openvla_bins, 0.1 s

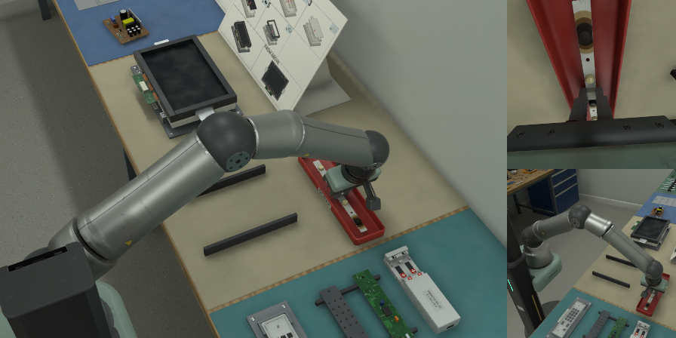R 196 52 1576, -14 40 91, -91 31 -28, 12. Base. Camera 1220, 0 -67 -74

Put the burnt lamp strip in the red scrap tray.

128 128 128 127 128 128 66 128 128 128
